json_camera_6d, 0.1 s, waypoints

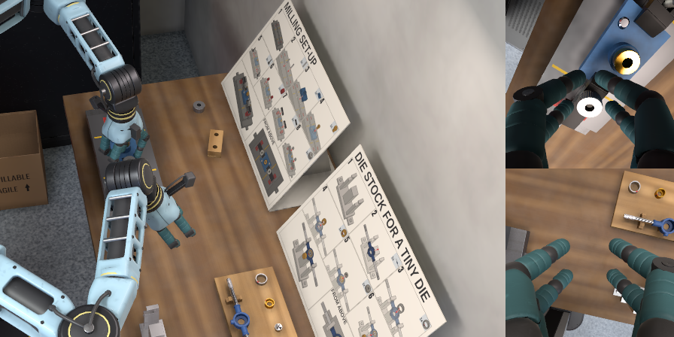R -150 114 1655, 29 44 85, 50 69 -53, 38, tips 19 -27 131, 19 27 131, -19 27 131, -19 -27 131. L -288 -30 1877, -9 64 76, 64 -56 54, 8, tips 19 13 131, 19 -12 131, -19 -26 131, -19 25 131. Base. Camera 2387, 8 -64 -76
{"right": {"position": [-0.150, 0.114, 1.655], "rotation": [0.816, -0.577, 0.015, 0.498, 0.689, -0.527], "gripper": 0.038, "thumb": [0.019, -0.027, 0.131], "index": [0.019, 0.027, 0.131], "middle": [-0.019, 0.027, 0.131], "ring": [-0.019, -0.027, 0.131]}, "left": {"position": [-0.288, -0.030, 1.877], "rotation": [-0.767, -0.533, 0.357, 0.635, -0.556, 0.537], "gripper": 0.008, "thumb": [0.019, 0.013, 0.131], "index": [0.019, -0.012, 0.131], "middle": [-0.019, -0.026, 0.131], "ring": [-0.019, 0.025, 0.131]}, "base": [0.000, 0.000, 0.000]}

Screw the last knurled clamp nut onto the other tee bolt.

{"right": {"position": [-0.150, 0.114, 1.655], "rotation": [0.824, -0.566, 0.015, 0.488, 0.697, -0.525], "gripper": 0.038, "thumb": [0.019, -0.027, 0.130], "index": [0.019, 0.027, 0.131], "middle": [-0.019, 0.027, 0.131], "ring": [-0.019, -0.027, 0.131]}, "left": {"position": [-0.258, -0.081, 1.886], "rotation": [-0.831, -0.430, 0.352, 0.556, -0.646, 0.523], "gripper": 0.046, "thumb": [0.019, 0.031, 0.131], "index": [0.019, -0.032, 0.131], "middle": [-0.019, -0.031, 0.131], "ring": [-0.019, 0.031, 0.131]}, "base": [0.000, 0.000, 0.000]}
